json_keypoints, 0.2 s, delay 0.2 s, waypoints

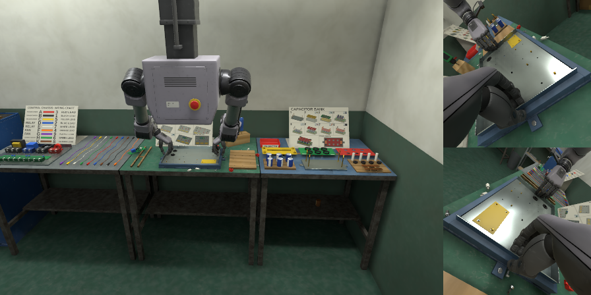R 515 -100 821, 0 -4 -100, 0 100 -4, 15, tips 15 30 125, 21 59 126, 5 60 126, -12 60 122, -31 60 110. L 514 258 823, 0 4 -100, 0 100 4, 11, tips 15 -33 124, 21 -58 126, 5 -60 125, -12 -60 122, -31 -61 109. Base. Camera -1154 -229 1599, 91 6 -40, 6 -100 -1
{"right": {"points": [514.5, -95.3, 941.3, 514.7, -117.0, 822.0, 514.7, -82.1, 820.8], "thumb": [15.0, 29.5, 124.7], "index": [21.4, 58.6, 125.8], "middle": [5.0, 60.4, 125.5], "ring": [-12.0, 60.4, 121.6], "little": [-30.8, 59.9, 109.7]}, "left": {"points": [514.0, 253.1, 942.6, 514.2, 273.0, 823.3, 514.1, 242.5, 822.1], "thumb": [15.4, -33.5, 124.4], "index": [21.4, -58.5, 125.9], "middle": [5.0, -59.7, 125.5], "ring": [-11.9, -60.1, 121.8], "little": [-31.0, -60.8, 109.3]}, "base": [0.0, 0.0, 0.000]}

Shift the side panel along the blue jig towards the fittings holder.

{"right": {"points": [514.5, -95.4, 941.3, 514.8, -112.2, 821.8, 514.9, -86.8, 820.9], "thumb": [15.0, 31.4, 124.7], "index": [20.4, 50.9, 125.8], "middle": [5.0, 53.2, 125.1], "ring": [-11.2, 51.8, 121.7], "little": [-29.0, 51.8, 109.3]}, "left": {"points": [513.3, 254.1, 942.4, 513.8, 267.8, 822.8, 513.9, 247.9, 822.2], "thumb": [15.4, -37.4, 124.4], "index": [20.4, -51.4, 125.4], "middle": [5.0, -52.8, 125.5], "ring": [-11.1, -50.8, 122.0], "little": [-29.3, -52.7, 109.4]}, "base": [-0.2, 0.2, 0.000]}
